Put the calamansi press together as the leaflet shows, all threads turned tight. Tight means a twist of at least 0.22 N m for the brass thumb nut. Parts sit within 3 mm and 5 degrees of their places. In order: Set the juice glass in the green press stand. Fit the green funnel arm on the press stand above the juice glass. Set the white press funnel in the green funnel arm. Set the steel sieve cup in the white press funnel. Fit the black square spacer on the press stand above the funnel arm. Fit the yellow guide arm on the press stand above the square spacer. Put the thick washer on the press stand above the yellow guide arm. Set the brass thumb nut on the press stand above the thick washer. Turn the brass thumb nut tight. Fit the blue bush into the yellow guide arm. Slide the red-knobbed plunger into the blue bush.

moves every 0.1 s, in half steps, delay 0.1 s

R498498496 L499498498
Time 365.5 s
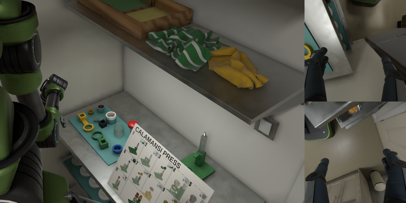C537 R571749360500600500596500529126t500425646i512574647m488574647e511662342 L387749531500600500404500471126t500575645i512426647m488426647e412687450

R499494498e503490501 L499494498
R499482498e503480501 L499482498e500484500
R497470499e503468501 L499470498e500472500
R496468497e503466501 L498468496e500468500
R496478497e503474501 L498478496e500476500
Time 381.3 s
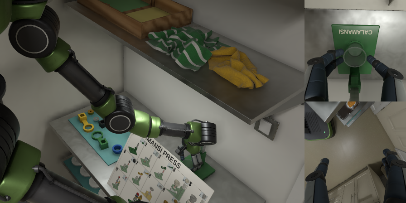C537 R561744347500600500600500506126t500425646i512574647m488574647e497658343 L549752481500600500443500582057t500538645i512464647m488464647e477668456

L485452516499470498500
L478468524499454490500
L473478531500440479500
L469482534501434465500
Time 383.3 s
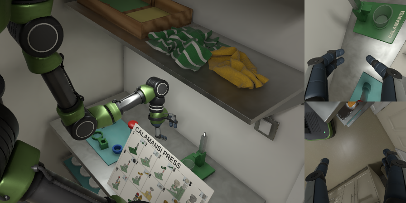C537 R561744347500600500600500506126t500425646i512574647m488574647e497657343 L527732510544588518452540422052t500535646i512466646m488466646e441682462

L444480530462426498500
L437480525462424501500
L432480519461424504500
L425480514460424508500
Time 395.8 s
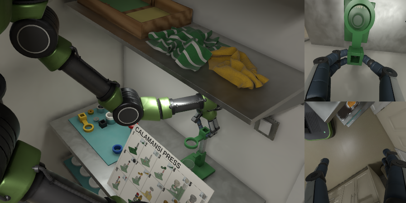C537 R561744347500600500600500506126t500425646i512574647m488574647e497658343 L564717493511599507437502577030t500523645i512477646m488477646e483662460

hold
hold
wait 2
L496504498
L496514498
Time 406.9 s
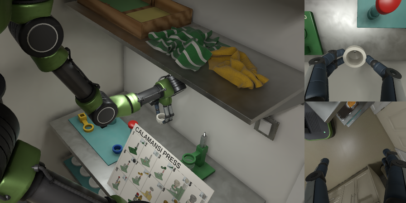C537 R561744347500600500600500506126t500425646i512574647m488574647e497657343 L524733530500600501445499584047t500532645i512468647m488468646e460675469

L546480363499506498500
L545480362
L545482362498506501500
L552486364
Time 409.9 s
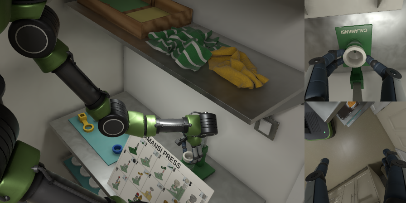C537 R561744347500600500600500506126t500425646i512574647m488574647e497658343 L549742481500600500451500587047t500532645i512468647m488468646e472671455

L499494498t500502500i500498500m500498500
L497486500t500503500i500496500m500496500
L497476500t500504500i500496500m500496500
L496458501t500506500i500495500m500495500
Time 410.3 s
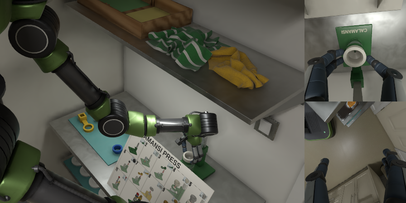C537 R561744347500600500600500506126t500425646i512574647m488574647e497658343 L549741481500600500451500587053t500535645i512465647m488466646e472671455

L492446506m500496500
L481450521
L468464540
L451482566
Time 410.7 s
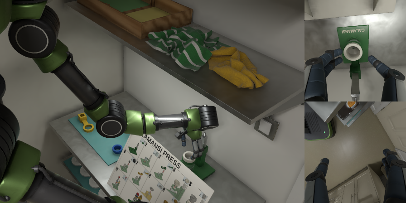C537 R561744347500600500600500506126t500425646i512574647m488574647e497658343 L548733483500600500451500587062t500540645i512461647m488461646e471672455

L436492589
L425500603
L419502611t500499500i500501500m500501500
L419502614t500496500i500503500m500503500
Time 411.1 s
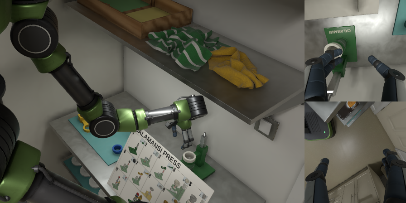C537 R561744347500600500600500506126t500425646i512574647m488574647e497658343 L538732497500600500451500587062t500540645i512461647m488461646e463676458

L417500615t500500501i500501500m500501500
L419500614t500500501
L417502613t500501500
L416502614
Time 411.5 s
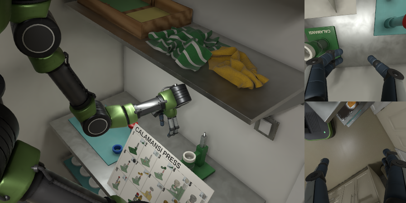C537 R561744347500600500600500506126t500425646i512574647m488574647e497657343 L524732515500600499451501587060t500539646i512462647m488463646e455678462

L414502612
L410502611
L408502608
L404502603
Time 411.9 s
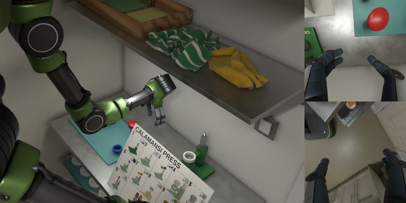C537 R561744347500600500600500506126t500425646i512574647m488574647e497657343 L510733533500600499451501587060t500539645i512462647m488463646e449680466

L401500600
L396500594
L391500591
L388502585
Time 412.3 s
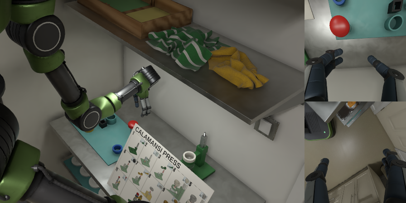C537 R561744347500600500600500506126t500425646i512574647m488574647e497657343 L494733550501600499451501587060t500539645i512462647m488463646e444680470

L385502585
L386502582
L386502582
L384502580
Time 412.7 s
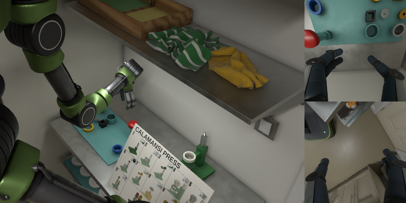C537 R560744347500600500600500506126t500425646i512574647m488574647e497657343 L475734563501600499451501587060t500539645i512462647m488463646e439680473

L384502580
L384504580
L387512580
L398534571
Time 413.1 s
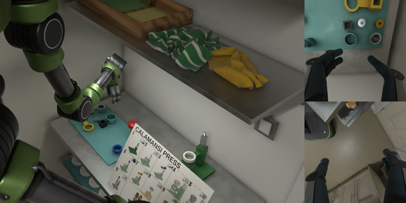C537 R561744347500600500600500506126t500425646i512574647m488574647e497657343 L457735576501600500451501587060t500539645i512462647m488463646e435679479

L413556561
L437574540
L461578525
L479566510
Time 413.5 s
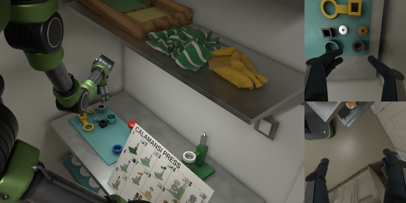C537 R560744347500600500600500506126t500425646i512574647m488574647e497657343 L443744586501600499451501587060t500539645i512462647m488463646e432676487

L490548503
L496526498
hold
hold
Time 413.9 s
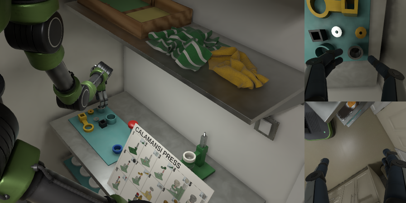C537 R561744347500600500600500506126t500425646i512574647m488574647e497657343 L441752587500600500451500587060t500539645i512462647m488463646e432675489

hold
L500506500
L500514500
L501528502
L501538502t500496500i500504500m500504500
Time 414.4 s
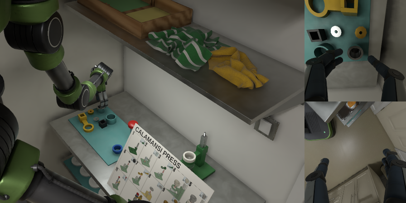C537 R560744347500600500600500506126t500425646i512574647m488574647e497657343 L441754587500600500451500587060t500539645i512462647m488463646e432675490

L500538500t500495500i500505500m500505500
L499530498t500495500i500505500
L499516498t500495500i500505500m500505500
Lt500495500i500505500m500505500
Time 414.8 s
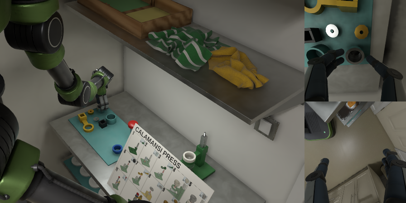C537 R561744347500600500600500506126t500425646i512574647m488574647e497657343 L442760588500600500451500587051t500535645i512467647m488467646e433673493

Lt500495500i500505500m500505500
Lt500495500i500505500m500505500
Lt500495500i500505500m500505500
L497496497t500501500i500501500m500505500
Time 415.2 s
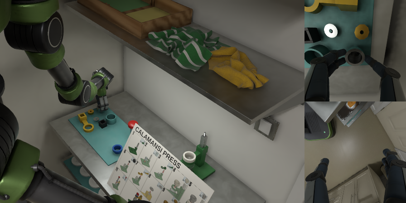C537 R560744347500600500600500506126t500425646i512574647m488574647e497657343 L442761588500600500451500587041t500530646i512471647m488472647e433673493

L497488497t500496499i500504499m500503499
L497476497t500490497i500508498m500506498
L499458498t500485495i500510497m500508497
L499444498t500486496m500509498
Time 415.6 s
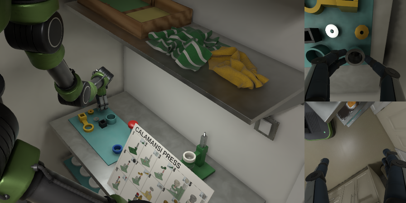C537 R560744347500600500600500506126t500425646i512574647m488574647e497657343 L442758587500600500451500587039t500529645i512472647m488473646e433674492

L499444498i500511497m500510498
L497454497
L497472497
hold
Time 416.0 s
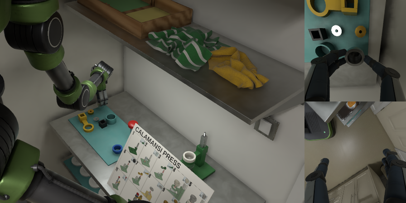C537 R560744347500600500600500506126t500425646i512574647m488574647e497657343 L442750587500600500451500587039t500528644i512472647m488473646e432675489

hold
hold
L500486497
L503478495
L520470483
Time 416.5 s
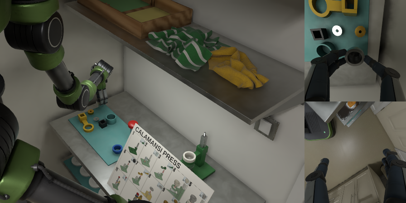C537 R560744347500600500600500506126t500425646i512574647m488574647e497657343 L442750587500600500451500587039t500528644i512472647m488473646e432675489

L539470469
L565472450
L586476434
L601476424
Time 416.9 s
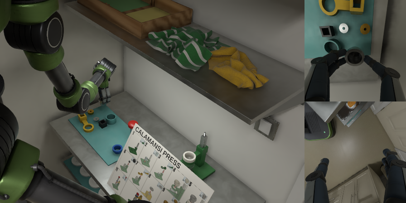C537 R560744347500600500600500506126t500425646i512574647m488574647e497657343 L449745583500600500451500587039t500528644i512472647m488473646e434677484

L607478419
L610476417
L610476417
L609478415
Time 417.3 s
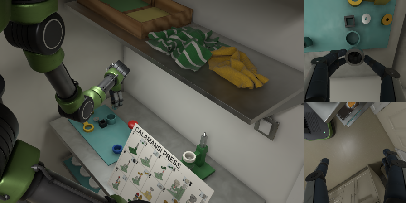C537 R561744347500600500600500506126t500425646i512574647m488574647e497657343 L467741570500600501451500587039t500528644i512472647m488473646e438680476

L609478415
L609476412
L607476409
L603476405
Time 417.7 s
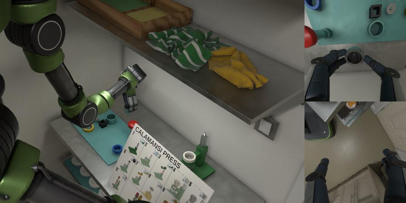C537 R560744347500600500600500506126t500425646i512574647m488574647e497657343 L483739559500600500451500587039t500528644i512472647m488473646e441680473

L599478400
L593478397
L588476393
L584476389
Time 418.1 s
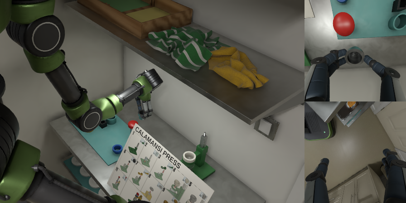C537 R561744347500600500600500506126t500425646i512574647m488574647e497657343 L500735544500600501451499587039t500528644i512472647m488473646e445680469

L581476386
L579478383
L576478383
L575478381
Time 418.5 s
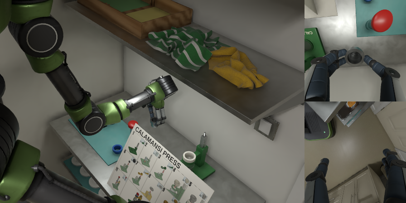C537 R561744347500600500600500506126t500425646i512574647m488574647e497657343 L515732526500600501451499587039t500528644i512472647m488473646e450680465

L576476383
L576478383
L576480383
L577486384
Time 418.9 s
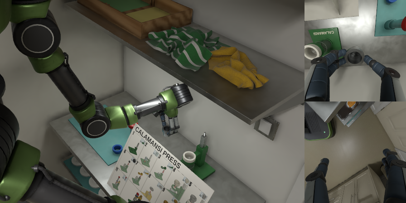C537 R561744347500600500600500506126t500425646i512574647m488574647e497657343 L530728505500600501451499587039t500528644i512472647m488473646e458678460

L578494388t500489498m500511497
L574502402
L566508417
L549510440
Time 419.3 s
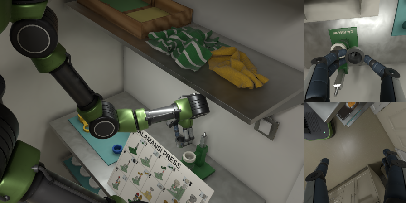C537 R561744347500600500600500506126t500425646i512574647m488574647e497657343 L541727489500600501451500587039t500528645i512472646m488473646e465675457

L532508460
L516504479
hold
hold
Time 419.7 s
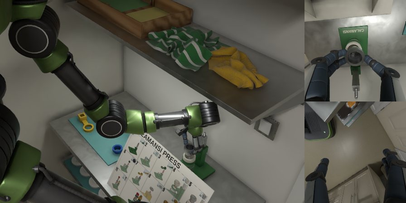C537 R561744347500600500600500506126t500425646i512574647m488574647e497658343 L549729481500600500451500587039t500529645i512472646m488473646e471672455

hold
L497504500
L499510498
L499516498
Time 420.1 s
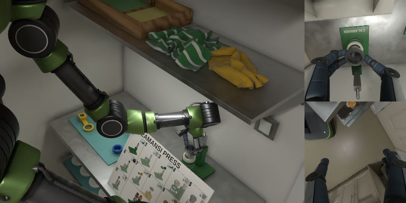C537 R561744347500600500600500506126t500425646i512574647m488574647e497658343 L549730481500600500451500587039t500529645i512472646m488473646e471672454

L499518498
L497518500
L497520500
L498524501
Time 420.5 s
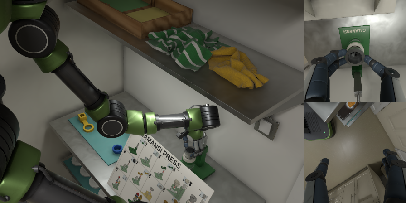C537 R561744347500600500600500506126t500425646i512574647m488574647e497658343 L549733481500600500451500587039t500529645i512472646m488473646e471672454

L497528503
L496526501
L496520501
L497510500
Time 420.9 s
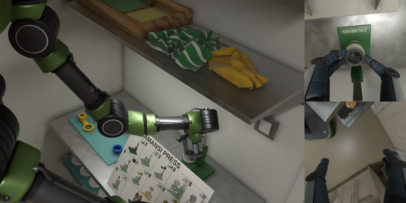C537 R561744347500600500600500506126t500425646i512574647m488574647e497658343 L549737481500600500451500587039t500529645i512472646m488473646e472671455

hold
hold
hold
Lt500490498i500508499m500507499
L497500500t500497500i500503500m500502500
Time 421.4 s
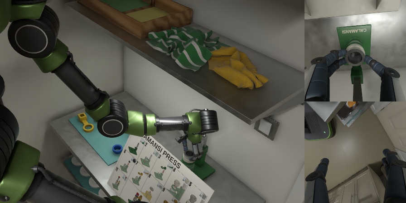C537 R560744347500600500600500506126t500425646i512574647m488574647e497657343 L549738481500600500451500587039t500529645i512473646m488474646e472671455

L497498500t500501500i500499500m500499500
L497496500t500502500i500498500m500498500
L497490500t500503500i500497500m500497500
L497480503t500504500i500496500m500496500
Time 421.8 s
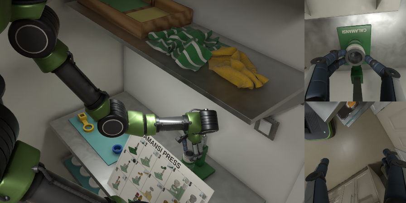C537 R561744347500600500600500506126t500425646i512574647m488574647e497658343 L549738481500600500451500587043t500531645i512471647m488472646e472671455

L498468513t500505500i500494500m500494500
L494458526m500494500
L482460544502500499500
L467466560503498497500
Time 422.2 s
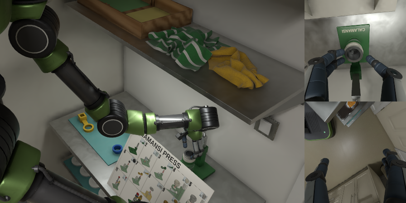C537 R561744347500600500600500506126t500425646i512574647m488574647e497658343 L549734483500600500451500587052t500536645i512466647m488467646e471672455

L445478581503496497500
L430482594505494496500
L419486606503494495500
L415486610503494495500t500496500i500504500m500504500
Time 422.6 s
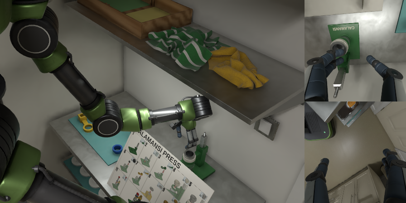C537 R561744347500600500600500506126t500425646i512574647m488574647e497658343 L542729494502600501450500586054t500536645i512465646m488465646e465675458

L412486609503494495500t500495500i500505500
L409486606506494495500t500495500m500504500
L404486600506494495500t500496500i500504500m500504500
L399486594506494495500t500497499m500502500
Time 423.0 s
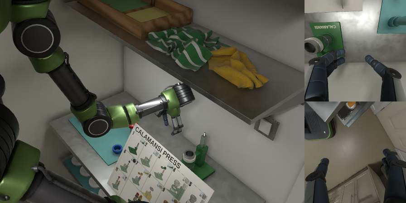C537 R561744347500600500600500506126t500425646i512574647m488574647e497657343 L526727514505600504446500584046t500532646i512469647m488468646e452679462

L394486588505494496500t500498500i500502500m500502500
L387486583503492495500t500496500i500503500m500502500
L383486576503492495500t500492499i500506499m500506500
L378488570505494493500t500501500i500501500m500501500
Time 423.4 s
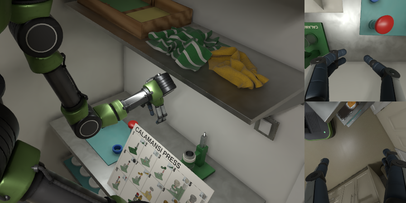C537 R561744347500600500600500506126t500425646i512574647m488574647e497657343 L511725527508600506444500583041t500529645i512471647m488470646e445682462

L376488564506494495500i500499500
L373490561506494495500
L375498560505494496500
L373510558505494496500
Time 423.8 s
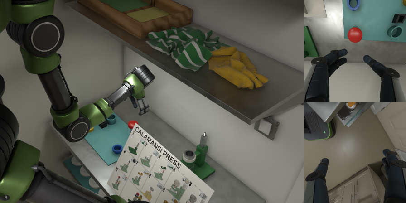C537 R560744347500600500600500506126t500425646i512574647m488574647e497657343 L489723539512599509440500580040t500529645i512472646m488472646e432684458

L378528557
L381544554503496497500
L391564548
L399582542
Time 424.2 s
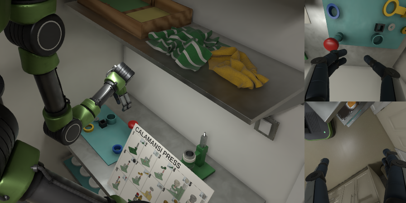C537 R560744347500600500600500506126t500425646i512574647m488574647e497657343 L469728548513599510438500579041t500530645i512472646m488472646e427685455

L409594535502498499500
L417602532
L428596527
L441584524
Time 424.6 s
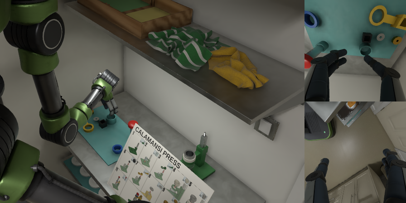C537 R560744347500600500600500506126t500425646i512574647m488574647e497657343 L456742553514598510438501578041t500530645i512472646m488472646e426685454

L458560515
L471540509
L483520504
hold
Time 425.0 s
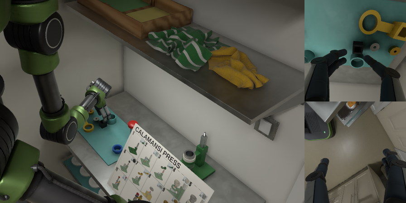C537 R560744347500600500600500506126t500425646i512574647m488574647e497657343 L447754557514598510438501578041t500530645i512472646m488472646e426685455

hold
L499500498
hold
hold
L498506501
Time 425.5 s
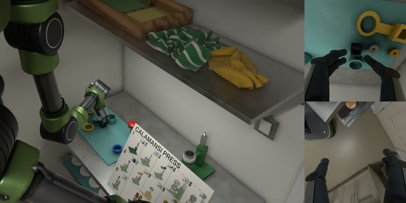C537 R561744347500600500600500506126t500425646i512574647m488574647e497657343 L447755557514598511438500578041t500530645i512472646m488472646e426685455

L500516503
L500532503
L500544503
L500544500
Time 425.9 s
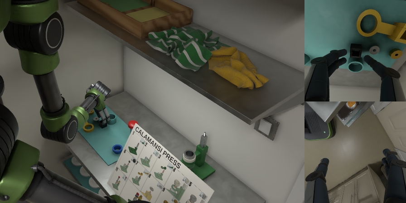C537 R560744347500600500600500506126t500425646i512574647m488574647e497657343 L447758557514598511438500578041t500530645i512472646m488472646e426685456

L500536500
L499522498
hold
hold
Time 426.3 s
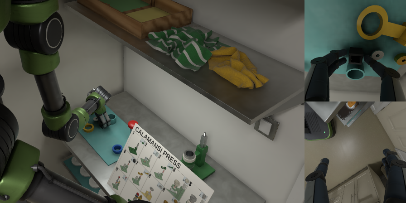C537 R561744347500600500600500506126t500425646i512574647m488574647e497657343 L447764558514598511438500578041t500530645i512472646m488472646e426684458

Lt500496500i500504500m500503500
Lm500504500
Lt500496500i500504500m500504500
Lt500496500i500504500m500504500
Lt500496500i500504500m500504500
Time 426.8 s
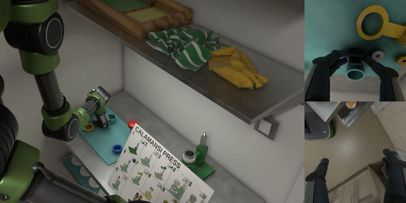C537 R560744347500600500600500506126t500425646i512574647m488574647e497657343 L447764558514598511438500578034t500526645i512476646m488475646e426684458

Lt500496500i500504500m500504500
Lt500501500i500499500m500504500
Lt500497499i500502499m500502499
Lt500491497i500507498m500505498
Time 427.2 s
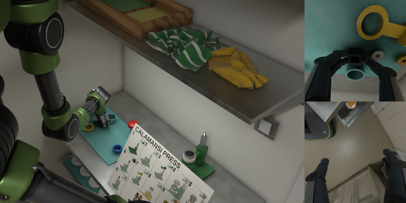C537 R560744347500600500600500506126t500425646i512574647m488574647e497657343 L447764558514598511438500578030t500524646i512478647m488478647e426684458

Lt500484495i500511497m500509497
L499496498t500485495i500511497m500510497
L499488498i500512497m500511497
L499478498
